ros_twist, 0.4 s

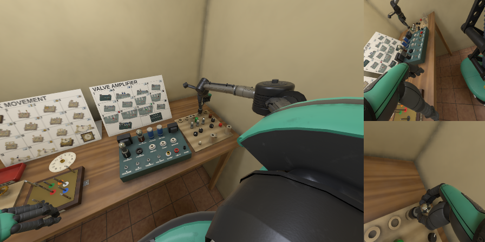R 547 -576 100, 1 0 -100, 50 -87 1, 20, tips 15 29 124, 24 64 125, 6 64 125, -10 40 61, -21 40 55. L 316 243 162, 0 0 -100, -26 97 0, 96, tips 15 12 123, 21 -106 124, 4 -106 125, -13 -107 122, -28 -104 102. Base. Head -37 42. Camera 75 -51 588, 58 -45 -68, -60 -80 1

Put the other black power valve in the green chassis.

right_twist: {linear: {x: -0.019, y: 0.129, z: 0.117}, angular: {x: 0.00, y: 0.01, z: 0.79}}
right_gripper: {position: 0.005}
right_thumb: {thumb_x: 0.002, thumb_y: 0.003, thumb_z: 0.000}
right_index: {index_x: 0.000, index_y: -0.002, index_z: 0.001}
right_middle: {middle_x: 0.001, middle_y: -0.002, middle_z: 0.001}
right_ring: {ring_x: 0.000, ring_y: 0.003, ring_z: -0.007}
right_little: {little_x: -0.002, little_y: 0.002, little_z: -0.007}
left_twist: {linear: {x: 0.000, y: 0.000, z: 0.000}, angular: {x: 0.00, y: 0.00, z: 0.00}}
left_gripper: {position: 0.096}
left_thumb: {thumb_x: 0.000, thumb_y: 0.000, thumb_z: 0.000}
left_index: {index_x: 0.000, index_y: 0.000, index_z: 0.000}
left_middle: {middle_x: 0.000, middle_y: 0.000, middle_z: 0.000}
left_ring: {ring_x: 0.000, ring_y: 0.000, ring_z: 0.000}
left_little: {little_x: 0.000, little_y: 0.000, little_z: 0.000}
cmd_vel: {linear: {x: 0.000, y: 0.000}, angular: {z: 0.000}}
head: {pan: 0.00, tilt: 0.00}
